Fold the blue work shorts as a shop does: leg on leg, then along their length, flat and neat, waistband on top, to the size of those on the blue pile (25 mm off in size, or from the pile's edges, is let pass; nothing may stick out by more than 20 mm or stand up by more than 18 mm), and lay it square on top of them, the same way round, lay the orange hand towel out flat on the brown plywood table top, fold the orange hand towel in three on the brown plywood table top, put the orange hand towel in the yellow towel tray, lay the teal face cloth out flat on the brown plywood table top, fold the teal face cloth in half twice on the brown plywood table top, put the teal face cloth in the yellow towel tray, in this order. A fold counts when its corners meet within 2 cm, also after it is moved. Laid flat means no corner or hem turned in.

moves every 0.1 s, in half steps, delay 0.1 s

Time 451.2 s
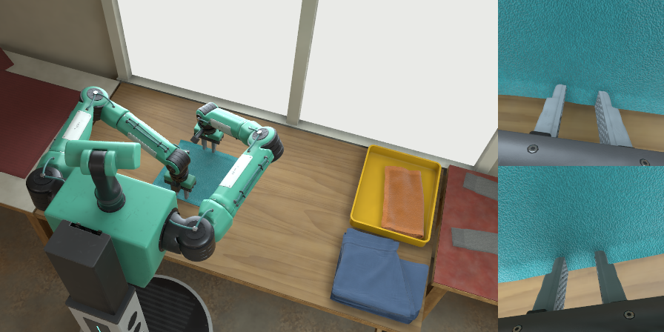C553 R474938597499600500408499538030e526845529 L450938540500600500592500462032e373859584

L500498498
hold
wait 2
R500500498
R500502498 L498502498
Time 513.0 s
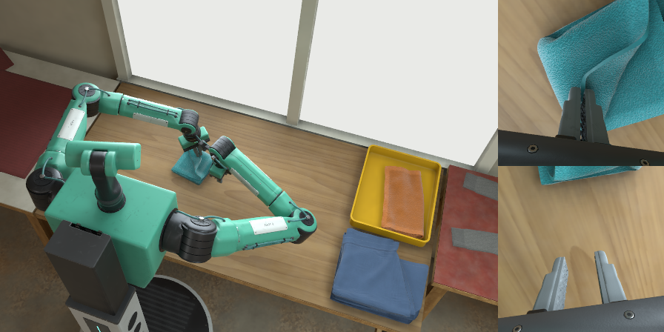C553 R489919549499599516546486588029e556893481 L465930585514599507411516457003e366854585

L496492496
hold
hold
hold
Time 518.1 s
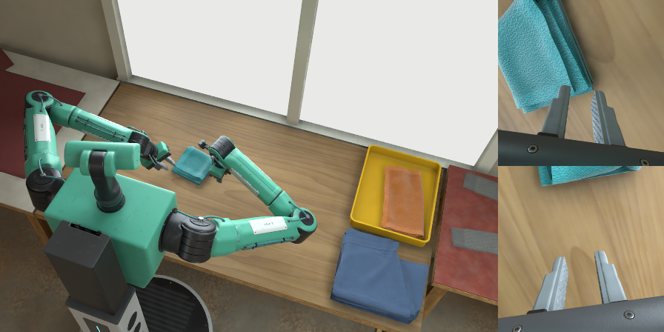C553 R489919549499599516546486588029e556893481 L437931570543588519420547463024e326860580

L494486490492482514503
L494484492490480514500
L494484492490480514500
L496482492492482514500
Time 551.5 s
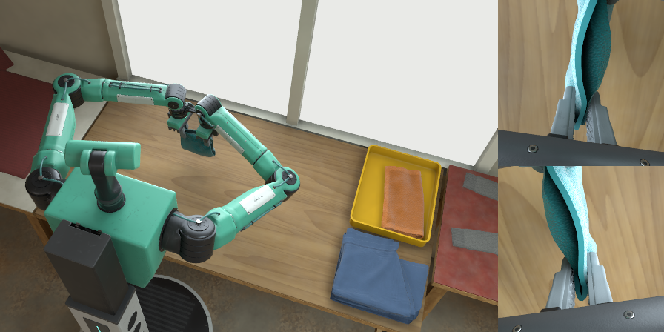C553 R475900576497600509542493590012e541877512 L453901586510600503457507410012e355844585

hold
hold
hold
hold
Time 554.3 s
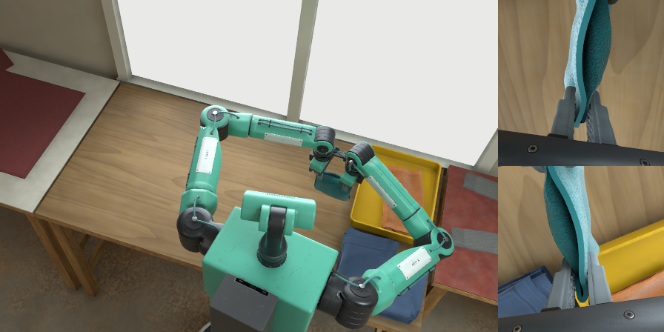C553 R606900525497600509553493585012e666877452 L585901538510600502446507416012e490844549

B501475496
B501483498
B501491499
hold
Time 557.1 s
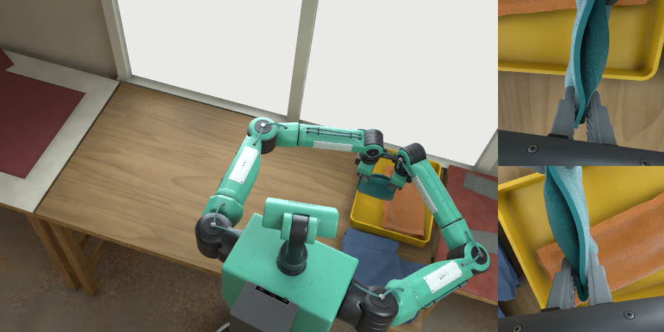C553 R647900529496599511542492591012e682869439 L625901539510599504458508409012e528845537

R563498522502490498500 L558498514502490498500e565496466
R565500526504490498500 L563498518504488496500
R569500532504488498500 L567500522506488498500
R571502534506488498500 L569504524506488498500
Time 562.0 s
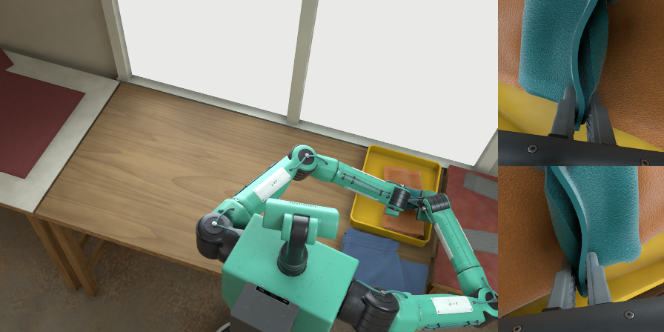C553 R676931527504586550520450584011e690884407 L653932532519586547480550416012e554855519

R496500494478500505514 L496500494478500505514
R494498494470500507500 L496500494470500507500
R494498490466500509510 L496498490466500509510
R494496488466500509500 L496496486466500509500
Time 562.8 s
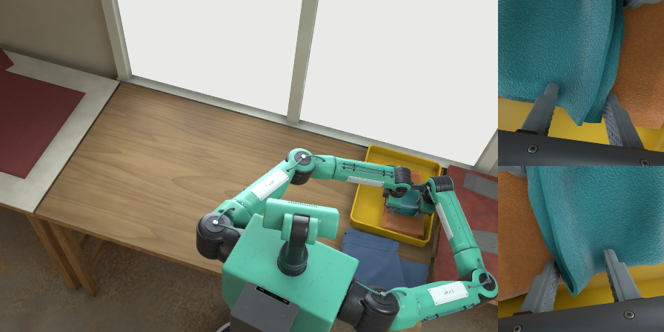C553 R675931524495599512523489597057e686880424 L652932528510599508477510403058e554862519

R493494482484500502514 L493496482484500504514
R493496482492500502500 L491496482
R494498484 L494496484
R496498488
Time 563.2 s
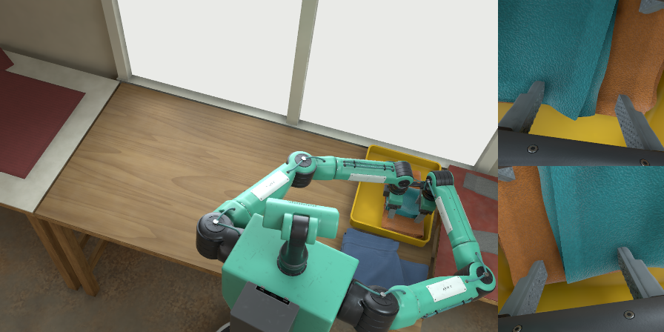C553 R674931520492600503523499597076e686879425 L651931525507600499477500403076e554863519

L496498496
hold
R498498500
hold
hold
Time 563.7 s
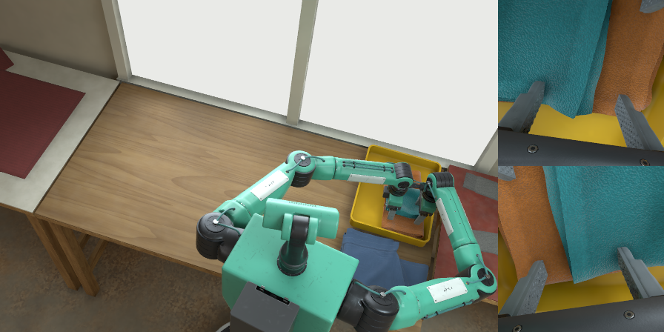C553 R674931519492600503523499597076e686879424 L651931524507600499477501403076e554863519

hold
hold
L496496498
Le506496496
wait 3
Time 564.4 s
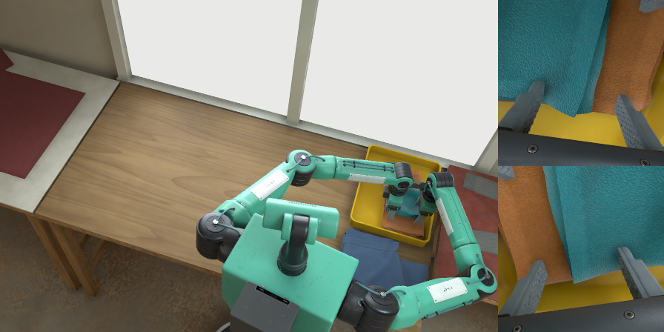C553 R674931519492600503523499597076e686879424 L651931524507600499477501403076e554862519

L496496500
L496492500
L496490502
L496492504
L494494510
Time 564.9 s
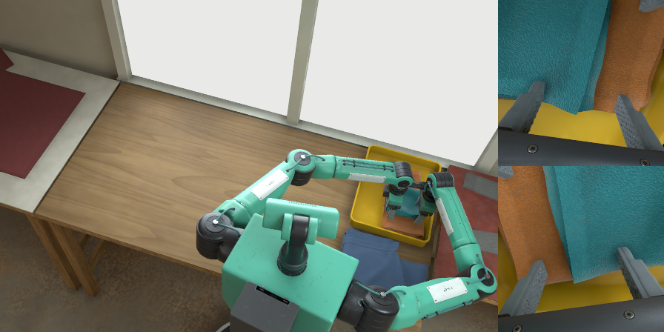C553 R674931519492600503523499597076e686879424 L650930525507600499477501403076e554862519

L494496512
L494502508
L496506502
L496508500
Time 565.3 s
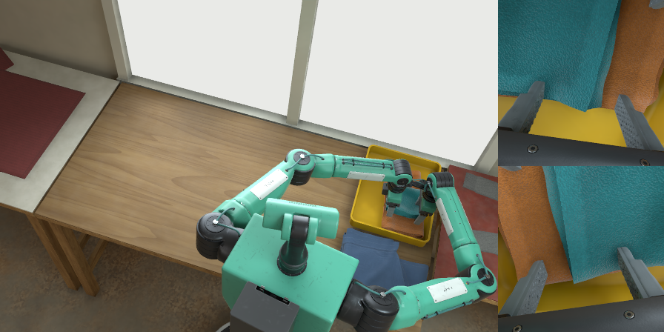C553 R674931519492600503523499597076e686879424 L650930527507600499477501403076e553862519

L498506500500500500492
L498502502
L498500504500500498489
L498498508
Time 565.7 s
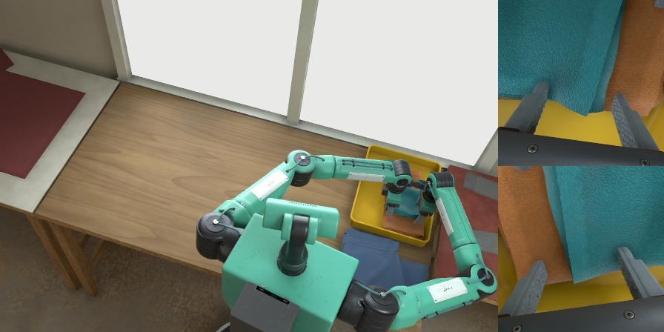C553 R674931519492600503523499597076e686879424 L650932527508600499477501403060e554863519

L500498508500500500492
L500498508
L500498506500500500492
L498496510
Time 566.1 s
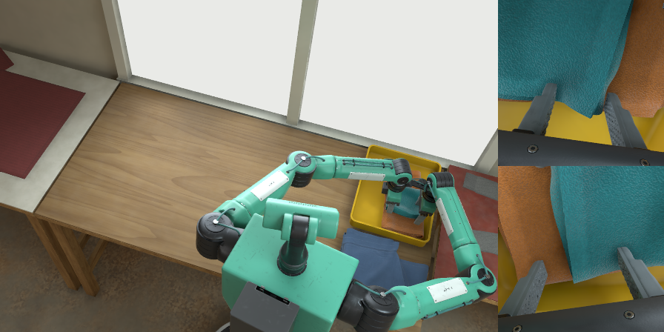C553 R674931519492600503523499597076e686879424 L651932529508600499477501403044e555863518

L498498508500500500493
L498498508
L500498506500500500494
L500496506
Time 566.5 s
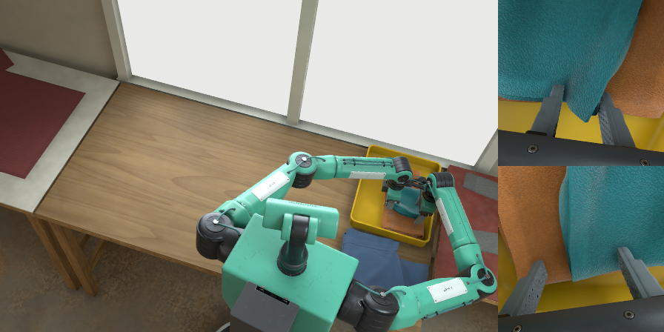C553 R674931519492600503523499597076e686879424 L651932531507600499477500403031e555863517

L498498506500500500496
L498498506
hold
hold
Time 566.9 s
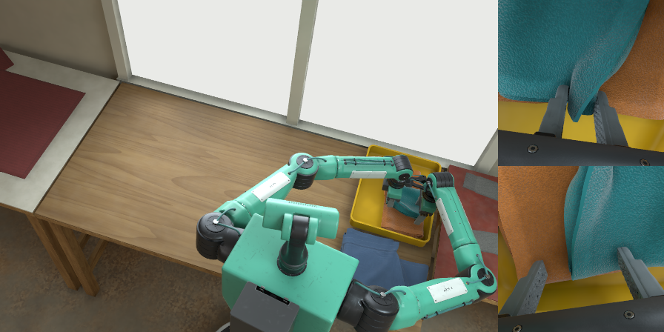C553 R674931519492600503523499597076e686879424 L651932532507600498477500403027e556863517

L496498500
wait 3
L496498502500500498495
L498498504
L498494504
L498490500
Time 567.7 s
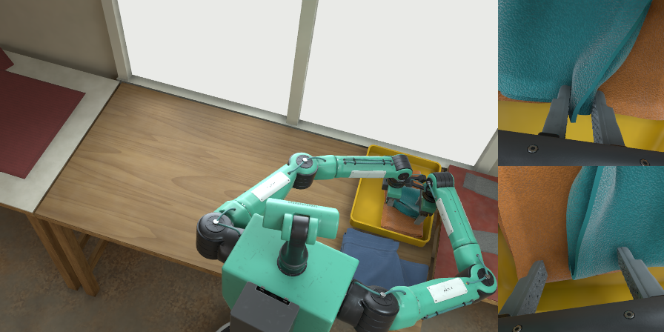C553 R674931519492600503523499597076e686879424 L651932533508600498477500403023e556863517

L496486498
L496484498
L496482498
L498482498
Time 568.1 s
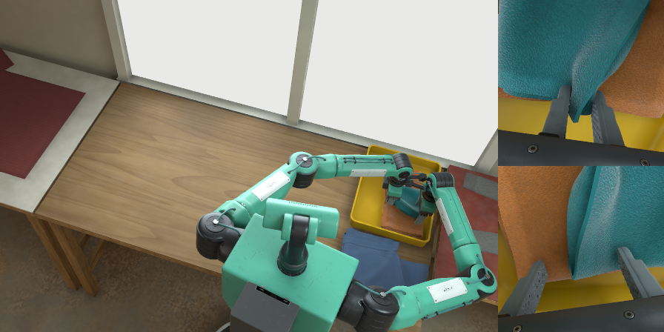C553 R674931519492600503523499597076e686879424 L651929533508600498477500403022e556862518

L498484498
L496486498500500500505
L496490496
L496494494502500500505
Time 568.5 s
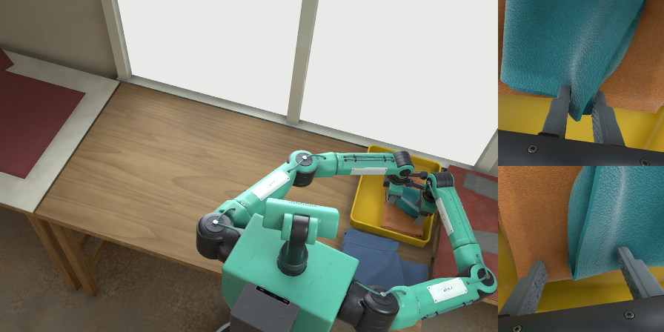C553 R674931519492600503523499597076e686879424 L651926533508600498477500403027e555861518

L496496492
L494498492500500500506
L494498492
L496498492e502494496
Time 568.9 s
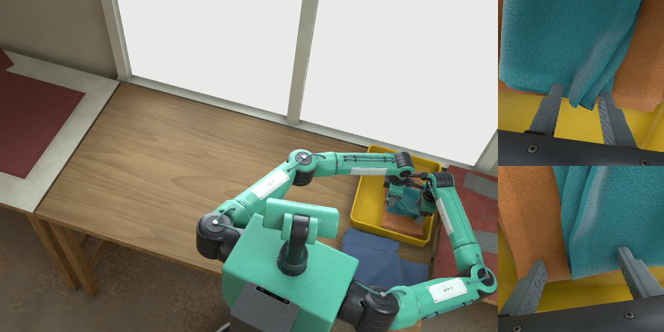C553 R674931519492600503523499597076e686879424 L651926532508600499477501403039e555861518

Le506496494
hold
hold
hold
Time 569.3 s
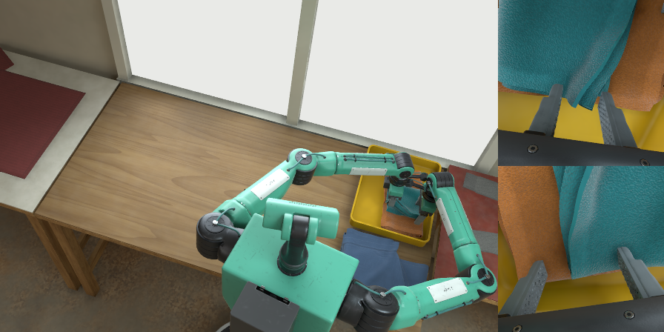C553 R674931519492600503523499597076e686879424 L651926531508600499477501403039e555860518

hold
L494498494500500500507
L494498492500500500515
L494498490
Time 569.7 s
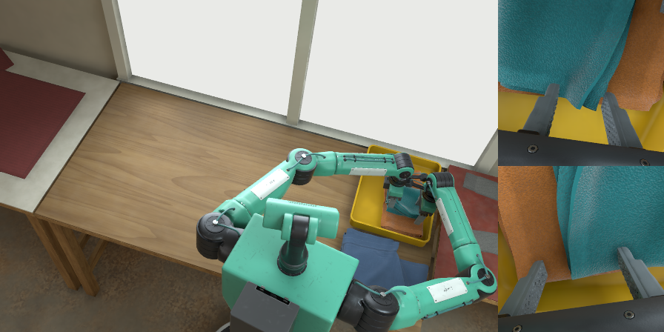C553 R674931519492600503523499597076e686879424 L651926530508600499477500403054e554860519

L496498490500500500508
L496500490
L494502490500500500508
L494504490
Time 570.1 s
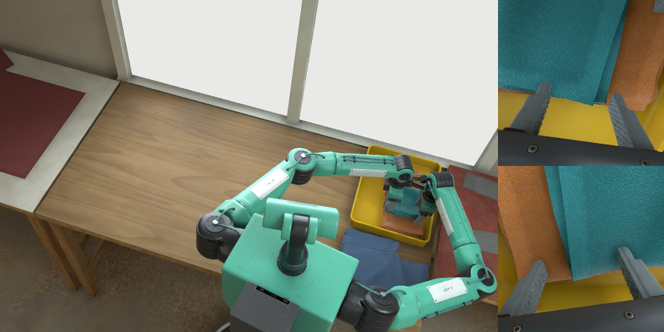C553 R674931519492600503523499597076e686879424 L650927529507600499477500403070e554860519

L494502488500500500508
L496500488
L496500490500500500508
L494500490
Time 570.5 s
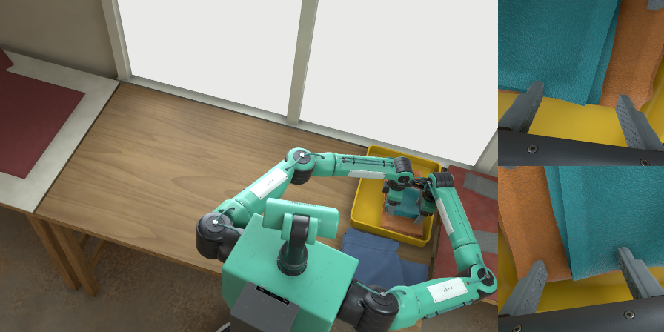C553 R674931519492600503523499597076e686879424 L650928527507600499477500403086e553860520

L494498490
hold
hold
hold
R498492500 L498494498
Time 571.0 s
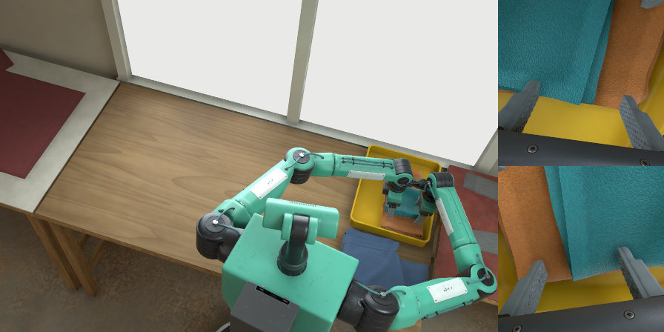C553 R674931519492600503523499597076e686879424 L650928525507600499477500403086e553861520

R498486498 L496488498
R496478498 L496480498
R496470496500500498503 L496474498502500498500
R496464496504500498500 L496472494506500498500
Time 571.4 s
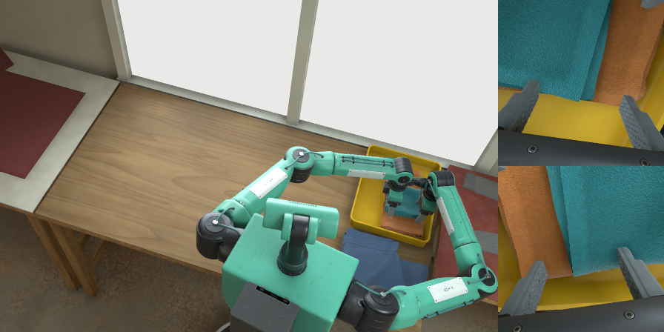C553 R674927519493600503523499597079e687877424 L650924525508600499477501403086e552859521

R498462492510500498504 L492470492510500498500
R499466480516500496500 L488472484516500496500e488470512
R499470470522500493500e520490443 L483476476522500493500
R497476466520500495500e518488439 L481484471520500495500
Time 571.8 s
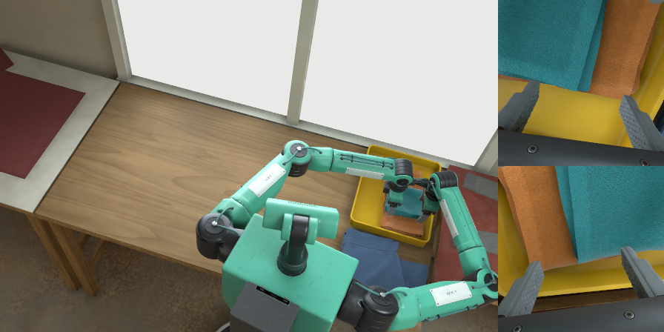C553 R674920515496599514523488597083e690876416 L648919522511599511478513403086e550852524

R497480468516500498503 L481488473514500496500
R495492476510500498500 L485496480510500498500
R498494486506500498500 L490496488506500498500
R498496494
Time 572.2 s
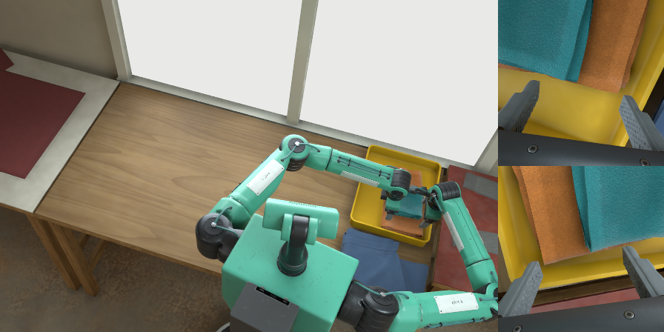C553 R674918510498597522522479595086e693874407 L645918518513597519478521405086e548849525

hold
hold
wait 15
R496492498 L492492498
R494484496500500500504 L486484498500500500504
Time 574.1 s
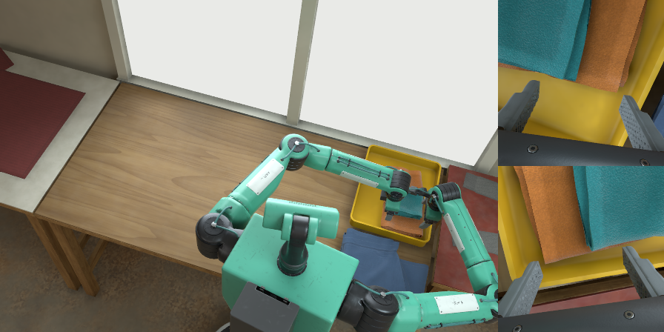C553 R674918510498597522522479595086e693874406 L645918518513597519478521405086e547849525

R490470494498500498500 L476472499498502500500
R484460492498498498508 L468460497496502500505
R476446491496498498500 L456446495494502500500
R472440487496498498505 L444440496494504500505
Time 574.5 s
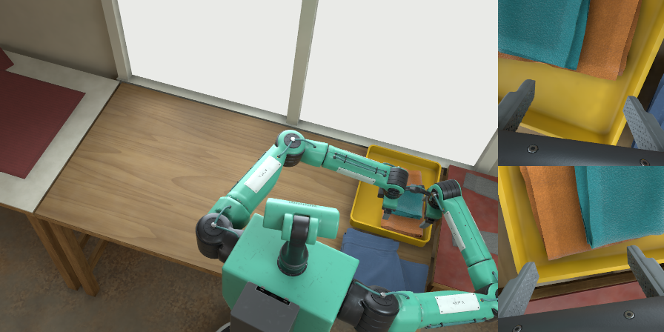C553 R672911509498598521521480596095e693871407 L640911517513598517477519405095e541844530

R470442487496498498500 L438442496494504500500
R468452487494498498500 L434454496494504500500
R464464487496498498500 L434466496496502502500
R460474487498496498500 L432476498498502502500
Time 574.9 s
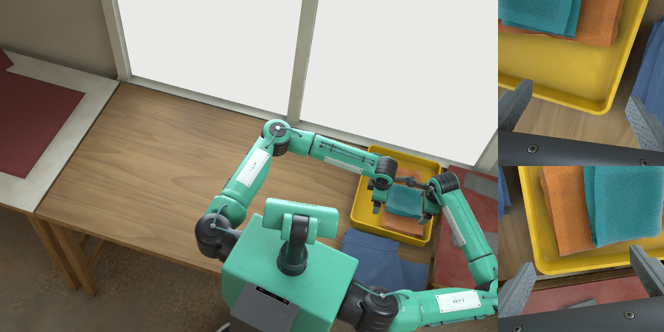C553 R666900506500598518520483596100e693868410 L627900516514598513474516405100e529840536

R458480487 L428480496498504502500e447482522
R456480487498498500503 L426480498500504504503e447482520
R452480487498496498500 L426480500e446486518
R450480489 L424482498500502502504
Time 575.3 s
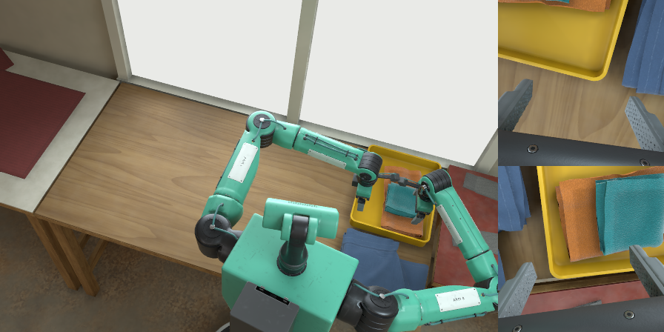C553 R657896503500599517518484597103e693867412 L612896516512599512472515405103e517836541

R448484489498496498500 L422484498500502502500
R446484490 L420484498500502504500
R444484490500496500500 L420486500500502504500
R442486488500496500503 L420486500500504502500
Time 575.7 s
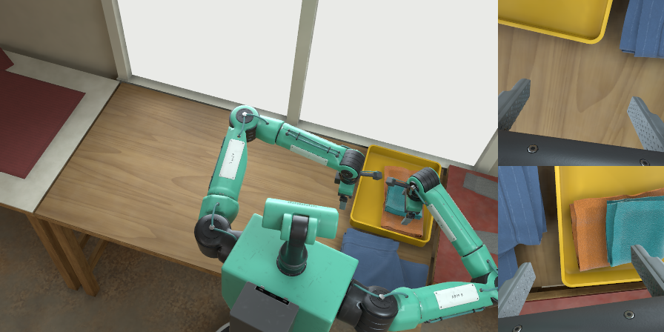C553 R647893501501599516515484598103e692867417 L596893516510599512470515406104e502834544

R438488488498496500500e491494532 L418486500500504502500e428490508
R434488490498498498503e491488536 L414488500500502502503
R432488492498498498500e491472540 L412490499500502504500
R430490490498496498500e491474538 L412492499
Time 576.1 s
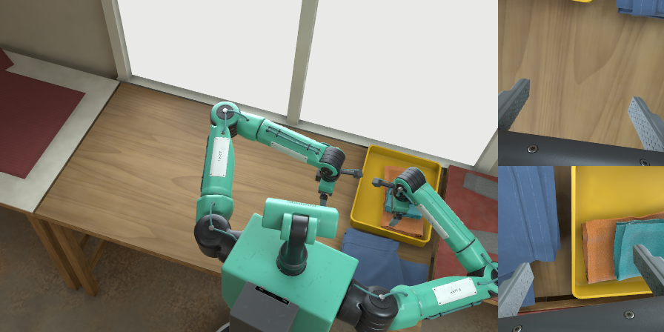C553 R634891499501599515513485598107e690863424 L579891516510599512468515406107e486832545

R428490490e485484544 L410490501500504502500
R426492490500496500500e481484549 L408492501500504502500
R422494490498496500500e476484555 L408496501500502504500
R424492490498496500503e474476555 L408494501500502504500
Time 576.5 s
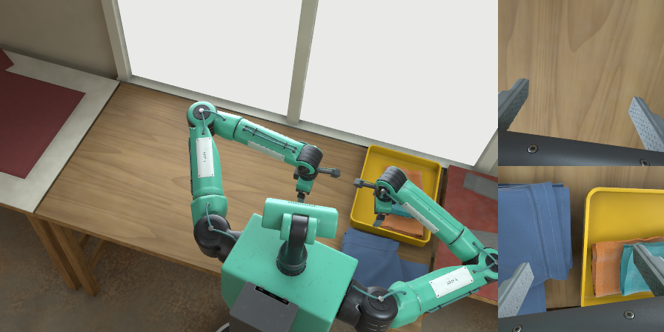C553 R618889497502599515510485598107e686859434 L559889516509599512466514407107e467833543

R434496492e477482547 L420496500
R446500492500498500500e477494541 L436500498500502502500
R464498495e481496531 L458498499
R478498497 L476496499
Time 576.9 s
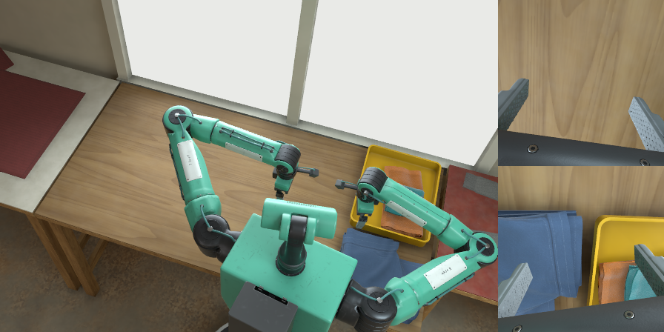C553 R605889495502599514508486599110e682856442 L544889516507599512464514408107e452834539

L490498498
R498500496
hold
hold
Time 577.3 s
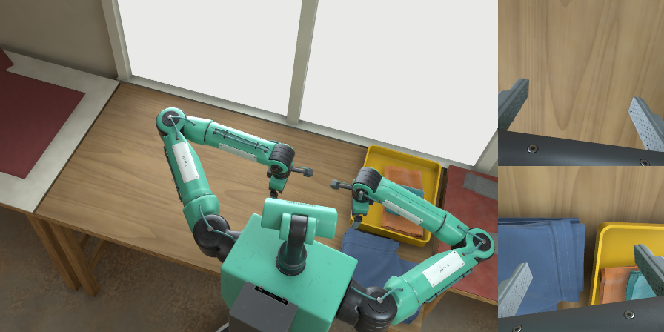C553 R603889495502599514508486599110e681856443 L542889516507599512464514408107e450834539

hold
hold
hold
R502498496 L502498496
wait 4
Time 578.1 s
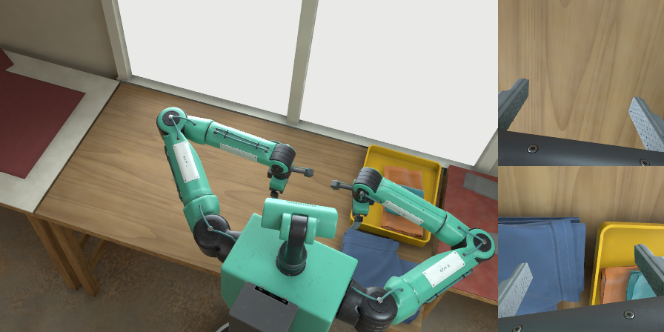C553 R603889495502599514508486599110e681856443 L542889516507599512464514408107e451834539

hold
hold
hold
hold
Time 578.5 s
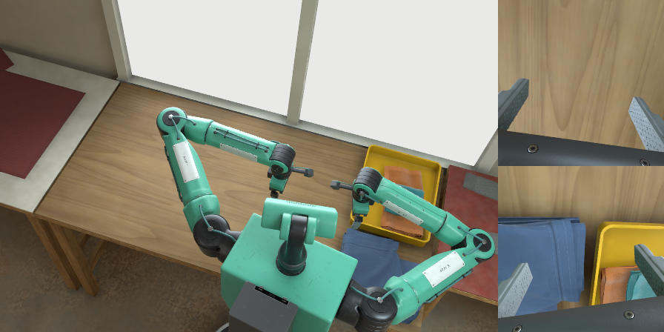C553 R603889495502599514508486599110e681856443 L542889516507599512464514408107e451834539

hold
hold
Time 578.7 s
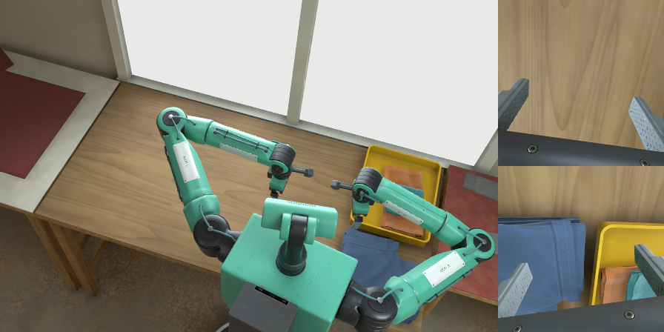C553 R603889495502599514508486599110e681856443 L542889516507599512464514408107e451834539

hold
hold
hold
hold
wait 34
done
